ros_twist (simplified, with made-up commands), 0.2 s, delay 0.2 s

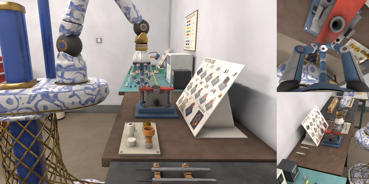R 388 -39 157, 1 0 -100, -25 -97 0, 19, tips 0 -16 147, 15 9 147, -16 9 147. Base. Camera 156 -967 337, 22 95 -24, 97 -23 -1

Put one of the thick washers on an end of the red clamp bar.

twist: {linear: {x: 0.004, y: 0.001, z: -0.016}, angular: {x: -0.06, y: 0.02, z: 0.04}}
gripper: {position: 0.004}
thumb: {thumb_x: 0.000, thumb_y: 0.000, thumb_z: 0.000}
index: {index_x: 0.000, index_y: 0.000, index_z: 0.000}
middle: {middle_x: 0.000, middle_y: 0.000, middle_z: 0.000}
cmd_vel: {linear: {x: 0.000, y: 0.000}, angular: {z: 0.00}}
